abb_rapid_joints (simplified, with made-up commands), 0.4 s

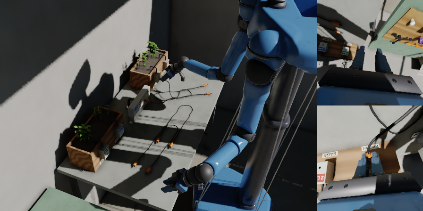R joints 38 6 79 18 -50 -30, 523 -490 86, 61 -16 -78, 26 96 0, 14. L joints 54 -9 107 40 -77 -64, 412 438 168, 70 -10 -71, 14 99 0, 30. Torso joints 816. Base. Camera 357 1228 1350, 9 -75 -66, -99 -12 1
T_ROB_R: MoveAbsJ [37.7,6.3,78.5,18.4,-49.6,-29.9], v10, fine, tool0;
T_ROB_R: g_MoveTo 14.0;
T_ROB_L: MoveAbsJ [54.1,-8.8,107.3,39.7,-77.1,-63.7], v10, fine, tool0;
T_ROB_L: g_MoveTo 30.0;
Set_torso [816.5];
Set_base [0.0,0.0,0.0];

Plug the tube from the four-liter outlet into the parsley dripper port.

T_ROB_R: MoveAbsJ [37.1,7.7,76.6,18.3,-48.1,-29.6], v20, fine, tool0;
T_ROB_R: g_MoveTo 0.4;
T_ROB_L: MoveAbsJ [53.8,-8.7,107.1,39.6,-76.9,-63.5], v10, fine, tool0;
Set_base [-0.2,0.1,0.0];
